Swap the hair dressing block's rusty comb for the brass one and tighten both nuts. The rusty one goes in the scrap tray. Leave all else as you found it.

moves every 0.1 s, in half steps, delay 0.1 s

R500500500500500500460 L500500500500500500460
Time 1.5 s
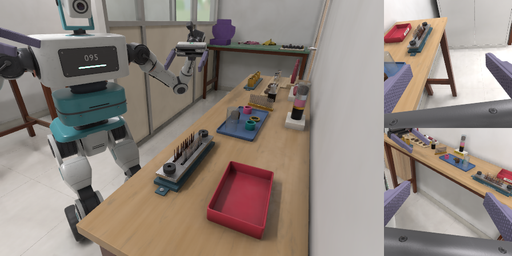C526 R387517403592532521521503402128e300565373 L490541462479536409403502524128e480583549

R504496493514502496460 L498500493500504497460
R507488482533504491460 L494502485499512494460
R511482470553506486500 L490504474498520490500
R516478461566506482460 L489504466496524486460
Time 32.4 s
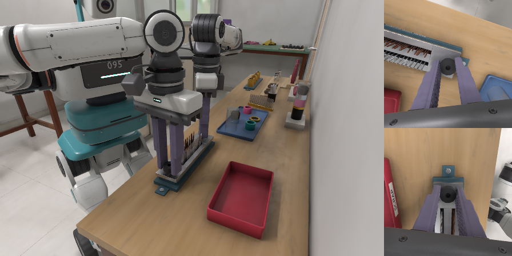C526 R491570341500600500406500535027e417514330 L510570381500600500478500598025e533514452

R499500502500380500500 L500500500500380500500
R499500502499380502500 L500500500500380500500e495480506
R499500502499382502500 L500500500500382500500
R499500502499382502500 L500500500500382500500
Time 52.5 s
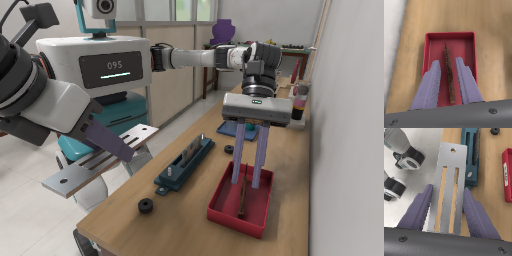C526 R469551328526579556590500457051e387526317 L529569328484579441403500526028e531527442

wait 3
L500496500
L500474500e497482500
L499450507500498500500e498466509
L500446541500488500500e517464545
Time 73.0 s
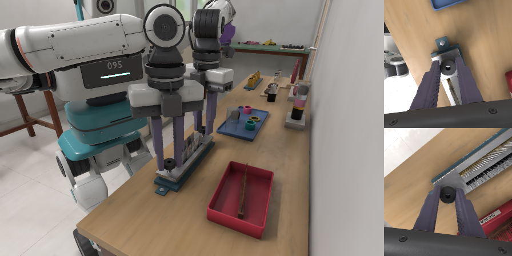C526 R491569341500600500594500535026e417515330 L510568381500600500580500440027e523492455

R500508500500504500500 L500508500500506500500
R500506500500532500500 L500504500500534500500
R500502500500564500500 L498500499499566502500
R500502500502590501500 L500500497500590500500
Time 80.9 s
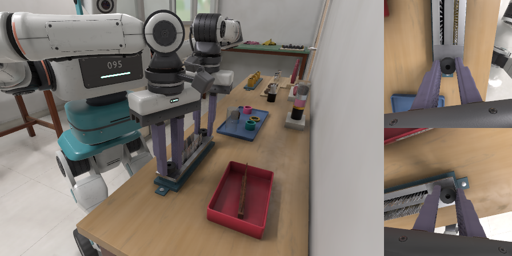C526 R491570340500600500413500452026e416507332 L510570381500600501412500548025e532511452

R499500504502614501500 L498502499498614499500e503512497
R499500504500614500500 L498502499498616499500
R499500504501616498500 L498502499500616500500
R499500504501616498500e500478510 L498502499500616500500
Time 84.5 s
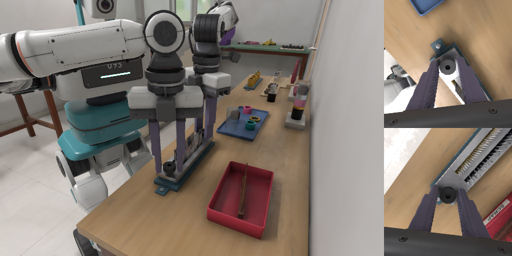C526 R491570341500600500598500522033e417516329 L510570381500600500570500429033e526496454

R500500500500476500500
hold
L500500500500500500500
hold
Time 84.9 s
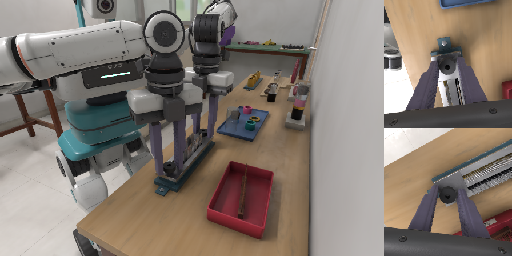C526 R490570341500600500587500549033e417517329 L510570381500600500588500453033e525494454

hold
R500500500500508500467 L500500500500510500467
R500500500500524500500 L500500500500524500500
R500500500500560500500 L500500500500560500500
R500500500500596500500e499486504 L500500500500596500500e510518500
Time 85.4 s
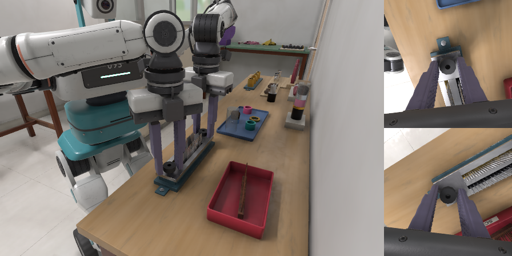C526 R491570341500600500593500537027e417517329 L510570381500600500581500441028e526496454

R500500500500612500500 L500500500500612500500
R500500500500616500500 L500500500500614500500
R500500500500616500500 L500500500500616500500
R499500502500616500500 L500500500500616500500
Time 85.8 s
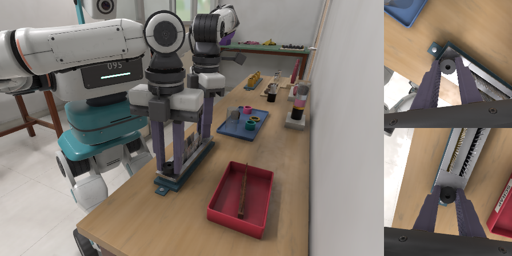C526 R491570341500600500590500455027e417514330 L510570381500600500511500401026e528501454

R497500500500616500500 L501500498500616500500
R497500500500614500500 L501500498500616500500e507516495
R497500500500614500500 L501500498500614500500
R499500502500616500500 L501500498498614499500
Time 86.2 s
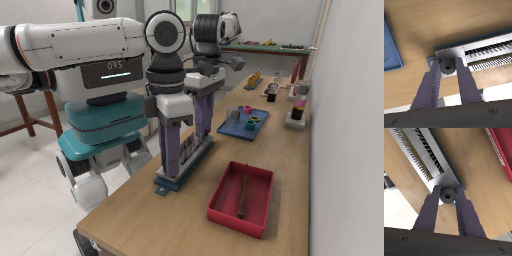C526 R491570341500600500524500403027e417512330 L510570381500600500431500428026e530505453

R497500503500616500500e496482505 L501500498498616499500
R497500503500616500500 L500500497500616500500
R497500503500614500500 L500500497500616500500
R497500503500614500500 L500500497498616499500
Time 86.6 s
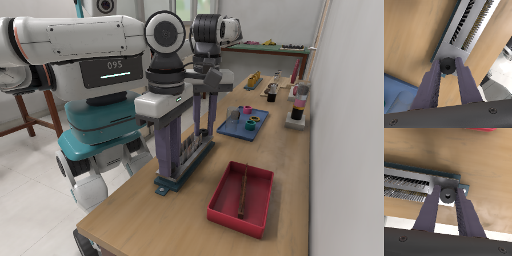C526 R491570340500600499450500414027e416509331 L510570381500600501400500495026e531509453

R497500503501616498500 L500500497497616500500e504512501
R499500504501616498500 L500500497499614502500
R499500504501614498500e498480509 L498500499500614500500
R499500504503614500500 L498500499500616500500
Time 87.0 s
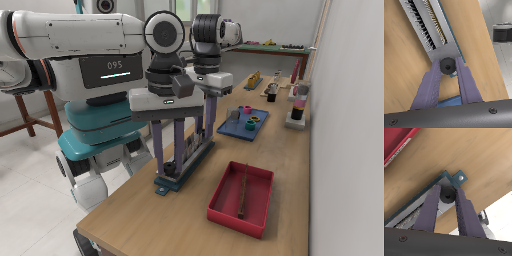C526 R491571340500600499402500483027e416507332 L510570381500600500432500573026e532512452

R499500504501616498500 L498500499500616500500
R499500504500616500500 L498500499500616500500
R500500503500614500500 L498500499500616500500e503510497
R500500503501606498500 L498500499500608500500
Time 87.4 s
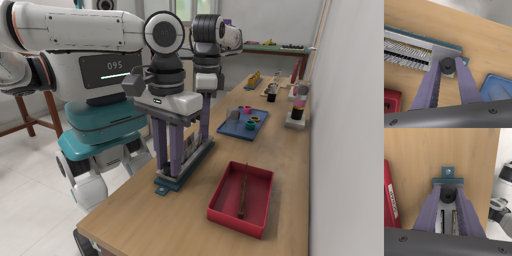C526 R490571340500600500430500572027e416502334 L510570381500600500523500597026e533516451

R500500503501568498500 L498500499500568500500
R500500503500524500500 L498500499500524500500
hold
hold
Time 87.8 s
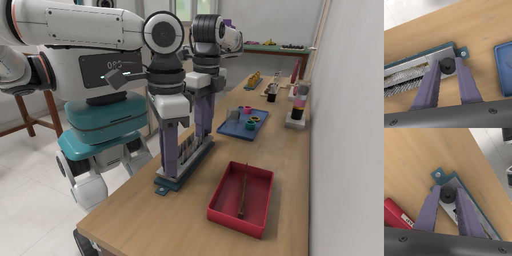C526 R490571340500600500465500594027e416500335 L510571381500600500560500580026e534517451

R500500500500500500500
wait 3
R502500501500490500510 L498500499500490500510
R500500503500474500507 L498500499500476500507
R500500503500438500500 L498500499500440500500
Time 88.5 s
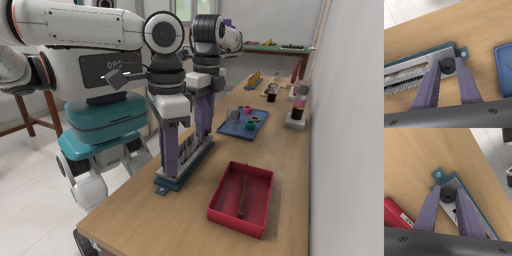C526 R490571340500600500457500590027e416501335 L510571381500600500553500585036e533517451

R500500503500404500500 L500500500500404500500
R500500500500388500500 L502500501500386500500
R500500500500384500500 L502500501500384500500
R501500498500384500500 L502500501500384500500e498484506
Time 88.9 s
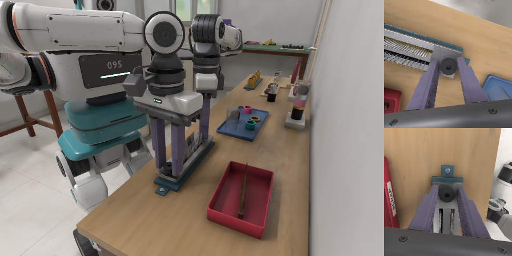C526 R491571341500600500406500533034e416505333 L510571381500600500478500597033e533515451

R500500500500386500500 L499500502499384502500
R500500500500386500500 L500500500499384502500
R500502500500384500500 L500500500500386500500
R500500500500384500500 L500500500500386500500e495480503
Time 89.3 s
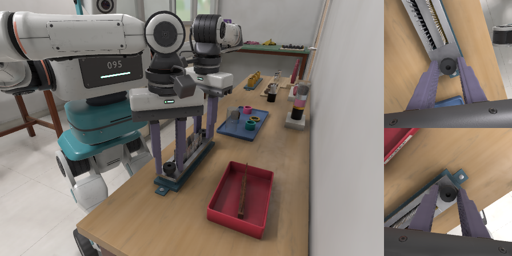C526 R491571341500600500414500450034e416508331 L510570381500600500411500546033e532512452

R500500500500384500500 L500500500500384500500
R500500500500384500500 L500500500500384500500
R501502498500386500500e500508497 L500500500500386500500
R500500500500386500500 L500500500500386500500
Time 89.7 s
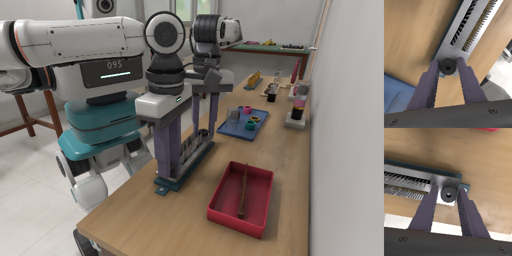C526 R491571341500600500483500401034e417511330 L510571381500600500408500462033e531508453

R500498500500384500500 L497500500500384500500
R500500500500384500500 L500500500500384500500e490476502
R500502500500386500500 L500500500500384500500
R500500500500384500500 L500498500500384500500
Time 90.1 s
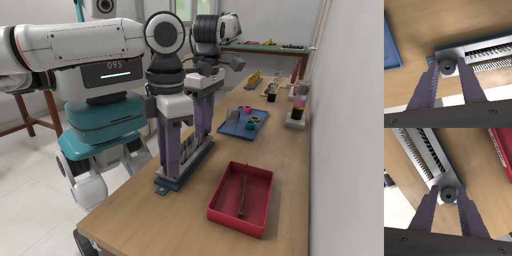C526 R491571341500600500556500417034e417513330 L510571381500600500460500408033e530505453

R500500500500384500500 L500500500500386500500
R500500500500386500500 L500500500500386500500
R500500500500386500500 L500500500500384500500e486472501
R500500500500384500500 L500500500500384500500
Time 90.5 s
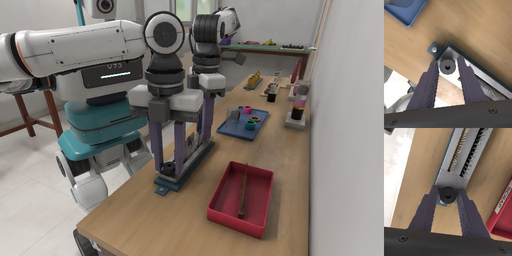C526 R491571341500600500599500489034e417516329 L510571381500600500544500410033e528500454

R500500500499392502500 L500500500500392500500
R500500500499432502500 L500500500500434500500
R500500500500476500500 L500500500500476500500
hold
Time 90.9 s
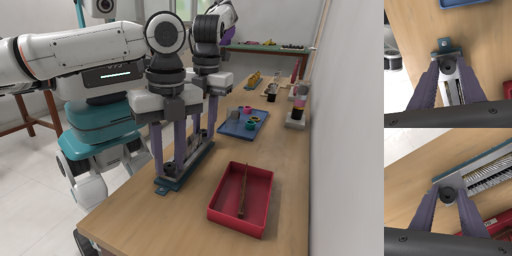C526 R491571341500600500587500550034e418517329 L510571381500600500589500454033e525495454

hold
R502500501500510500466 L500500500500510500467
R500500500500524500500 L500500500500526500500
R500500500500560500500e500488503 L500500500500562500500
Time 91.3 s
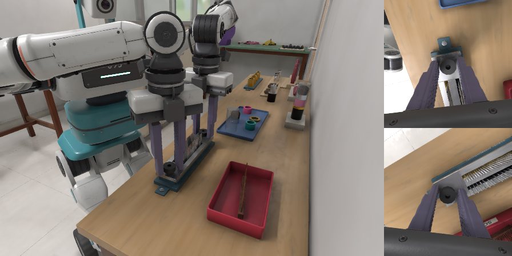C526 R491571341500600500591500542034e418517329 L510571381500600500584500446031e526496454

R500500500500596500500 L500500500500596500500
R502500501500612500500 L500500500500612500500
R500500500500616500500 L500500500500614500500
R500500500500616500500 L500500500500616500500
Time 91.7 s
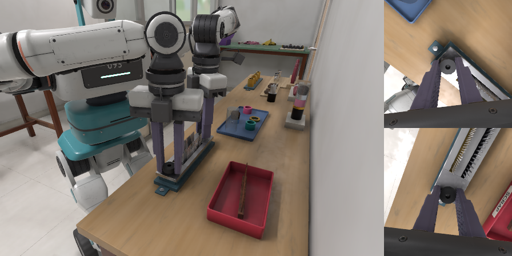C526 R491571341500600500594500465026e417515330 L510571381500600500522500402026e529501454

R499500502500614500500 L501500498500616500500e508518499
R499500502500614500500 L501500498500616500500
R499500502500616500500 L501500498500614500500
R499500502500616500500e495482503 L500500500500614500500
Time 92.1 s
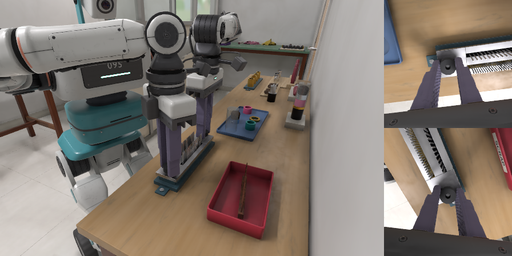C526 R491571341500600500544500410026e417514330 L510571381500600500448500415025e530504453

R499500502500616500500 L501500498500616500500
R499500502500616500500 L501500498500616500500
R497500503500614500500 L500500497500616500500
R497500503500614500500 L500500497500616500500e503512497
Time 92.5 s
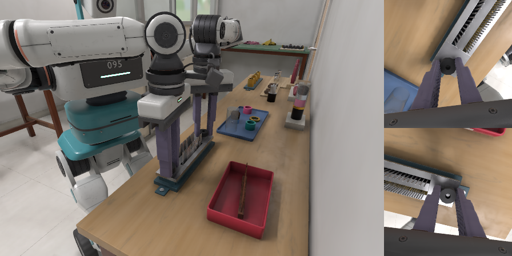C526 R491571340500600500460500409026e417511331 L510571381500600501401500485025e532509453

R497500503500616500500 L498500499499616502500
R497500503500616500500 L498500499499614502500
R499500504500614500500 L498500499499614502500
R499500504500614500500e500478510 L498500499500616500500
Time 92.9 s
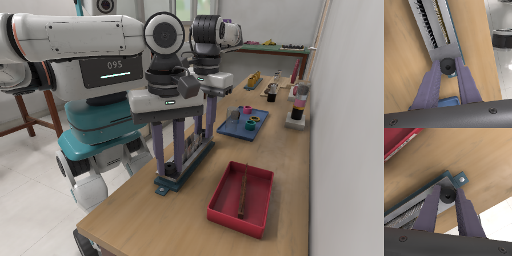C526 R491571340500600499402500482026e416507332 L510571381500600500432500573025e533513452

R499500504502616501500 L498500499500616500500
R499500504503616500500 L498500499500616500500
R499500504501614498500 L498500499500616500500e501508498
R500500503500614500500 L498500499500616500500
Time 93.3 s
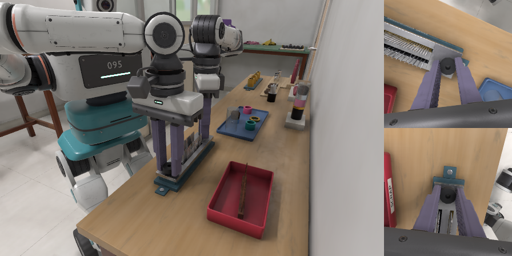C526 R490571340500600500417500555026e416504333 L510571381501600500501500600025e533516451

R500500503500608500500 L498500499500608500500
R500500503500568500500 L498500499500568500500
L498500499500524500500
hold
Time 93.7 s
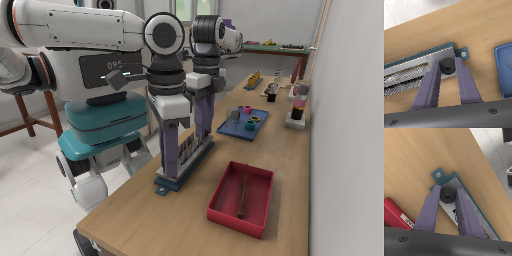C526 R490571340500600500465500594026e416501335 L510571381500600500560500580025e534518451

R500500503500500500500
hold
hold
R500500503500490500510 L498500499500490500510
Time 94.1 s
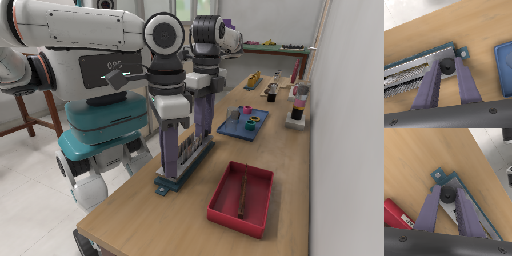C526 R490571340500600500465500594026e416501335 L510571381500600500560500580025e534518451

R500500503500474500507 L498500499500476500508
R500500503501438498500 L498500499500440500500
R500500503500402500500 L500500500500402500500
R500500500500386500500 L502500501500386500500e498482506
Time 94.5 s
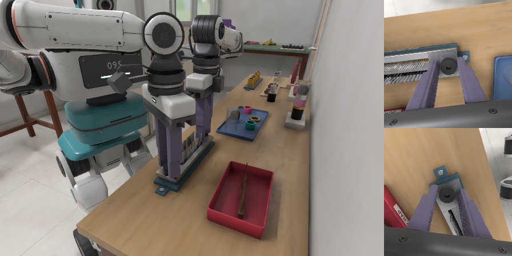C526 R490571341500600500429500570036e416503334 L510571381501600500521500598033e533517451

R501500498500384500500 L502500501499384502500
R501500498500384500500 L500500500500384500500
R500500500500384500500 L499500502500384500500
R500500500500386500500 L499500502500386500500
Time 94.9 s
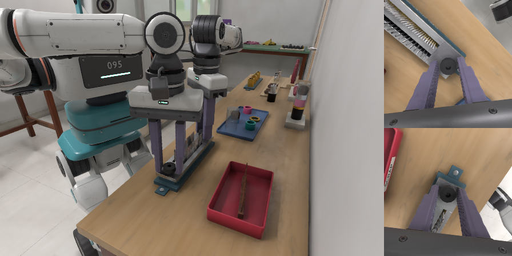C526 R491571341500600500400500490033e416507332 L510571381500600500438500579033e533514452

R500500500500386500500e500508497 L500500500500386500500e496482505
R500500500500384500500 L501500498499384502500
R500500500500384500500 L500500500499384502500
R500500500500384500500 L500500500500384500500
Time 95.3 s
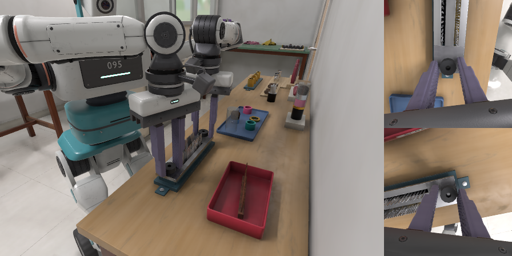C526 R491571341500600500434500425033e416509331 L510571381500600500401500514033e532511452

R500500500500384500500 L498500499500386500500e493478502
R500500500500386500500 L500498500500386500500
R500500500500386500500 L500498500500384500500
R500502500500384500500 L500500500500384500500
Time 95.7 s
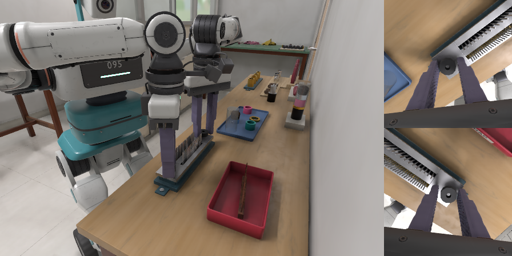C526 R491571341500600500515500401033e417512330 L510571381500600500425500434033e531507453

R500500500500384500500 L500500500500384500500
R500500500500384500500 L500500500500384500500e489476504
R500500500500384500500 L500500500500386500500
R500500500500386500500 L500500500500386500500
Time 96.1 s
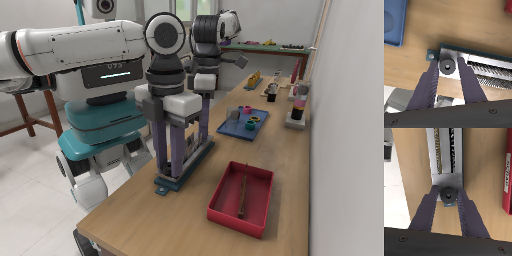C526 R491571341500600500591500458033e417516329 L510571381500600500513500401033e529501454

R500500500500386500500e503502500 L500500500500384500500
R500500500500384500500 L500500500500384500500
R500500500500392500500 L500500500500394500500
R500500500500434500500 L500500500500434500500
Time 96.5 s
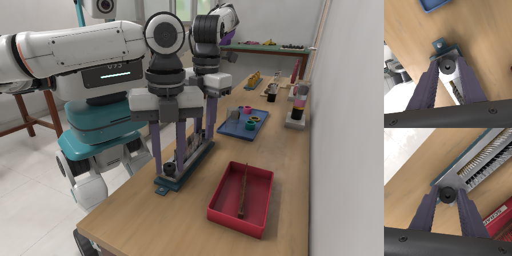C526 R491571341500600500592500540033e417517329 L510571381500600500583500444033e526497454

R500500500500476500500 L500500500500476500500
hold
hold
R500500500500510500467 L500500500500510500467
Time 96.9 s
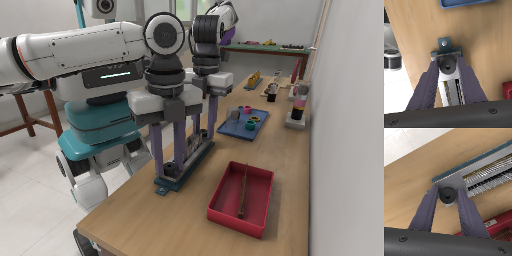C526 R491571341500600500587500550033e417517329 L510571381500600500588500453033e526496454

R500500500500526500500 L500500500500524500500
R500500500500560500500 L500500500500560500500
R500500500500596500500 L500500500500596500500
R500500500500612500500 L500500500500612500500e510518498
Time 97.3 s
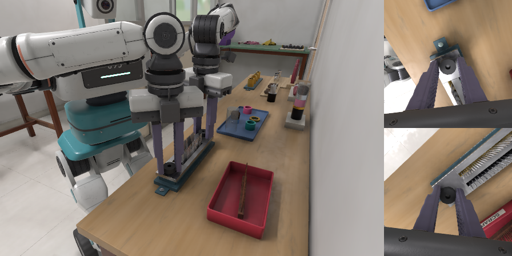C526 R491571341500600500598500519026e417517329 L510571381500600500568500427028e527498454

R500500500500614500500 L500500500500614500500
R500500500500616500500 L500500500500616500500
R500500500500616500500e497486503 L500500500500616500500
R497500500500616500500 L501500498500616500500
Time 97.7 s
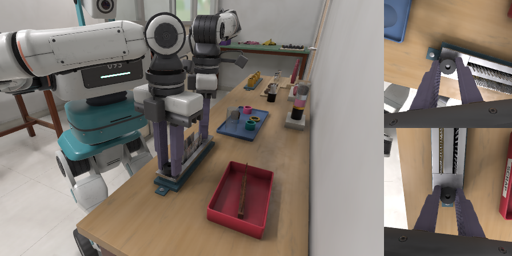C526 R491571341500600500578500437025e417515329 L510571381500600500489500401026e529502454

R497500500500616500500 L501500498500616500500
R497500500500616500500 L501500498500614500500
R499500502500614500500 L501500498500614500500
R497500503500614500500e496482505 L501500498500616500500e503512497
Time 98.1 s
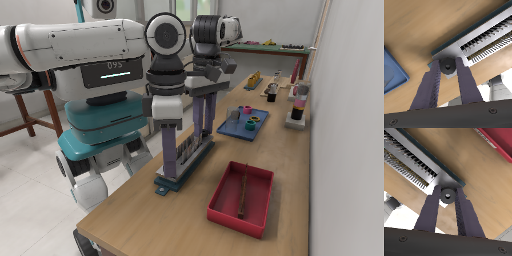C526 R491571341500600500502500400025e417513330 L510571381500600500417500444026e531507453

R497500503500616500500 L500500497500616500500
R497500503500616500500 L500500497498616499500
R497500503500614500500 L500500497498616499500
R497500503500614500500 L500500497500614500500
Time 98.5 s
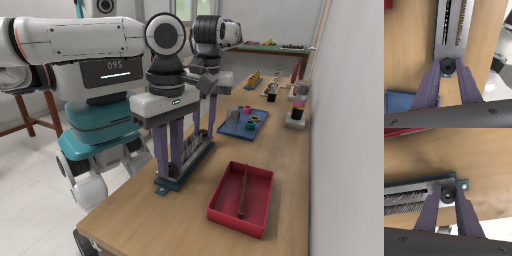C526 R491571340500600500425500434025e416509331 L510571381500600501404500528026e532511453

R499500504500616500500 L500500497500614500500
R499500504500616500500 L498500499500616500500e503510497
R499500504500614500500 L498500499500616500500
R499500504500614500500 L498500499500616500500
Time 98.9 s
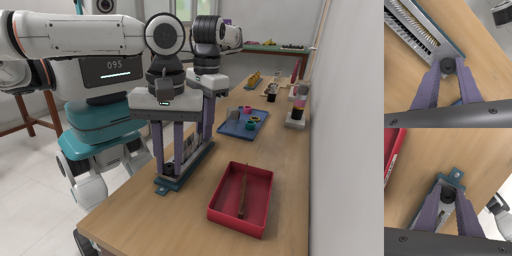C526 R491571340500600500403500525025e416506332 L510571381500600501469500595026e533515452

R501500506500614500500 L498500499500616500500
R501500506500616500500e500476513 L498500499500616500500
R502500504500608500500 L498500499500608500500
R502500504500566500500 L498500499500568500500
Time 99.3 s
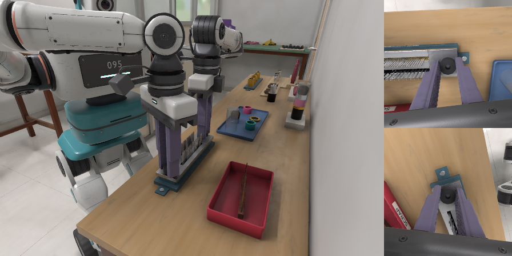C526 R490571340499600500447500585025e416503334 L510571381501600500543500590026e534517451

R502500504500522500500
L497500500500504500500
R502500504501500498500
hold
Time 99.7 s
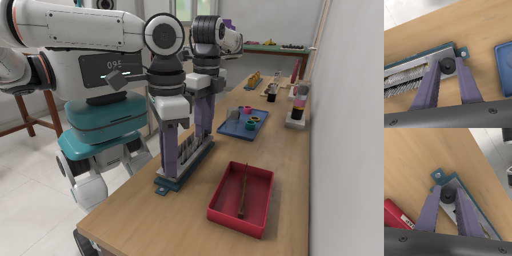C526 R490571340500600500465500594025e416501334 L510571381501600500560500580026e534518451

hold
R502500504500490500510 L497500500500490500510
R502500504500474500508 L497500500500474500507
R502500504501438498500 L497500500499440502500e499488504
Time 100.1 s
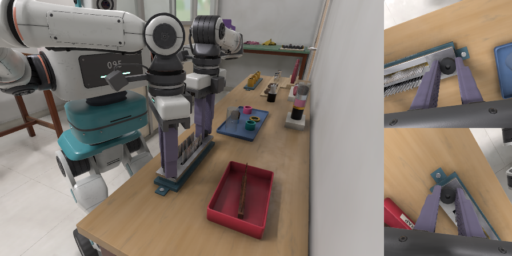C526 R490571340499600499458500591025e416501334 L510571381501600500553500585026e534518451

R502500504501404498500 L497500500499406502500
R502500504501388498500 L500500500500390500500
R501500498500386500500 L502500501500388500500
R501500498500388500500 L500500500500388500500
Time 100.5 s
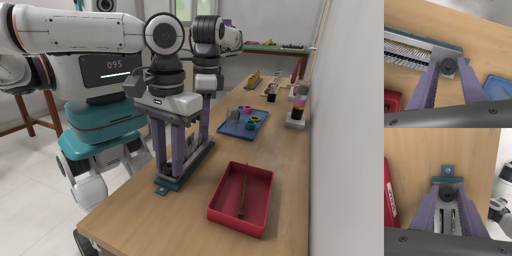C526 R491571341500600500406500535033e416505333 L510571381500600500480500598033e533516451

R500500500500388500500 L500500500500386500500e496482505
R500500500500388500500 L500500500500386500500
R500500500500388500500 L500500500500388500500
R500500500500388500500 L500500500499388502500
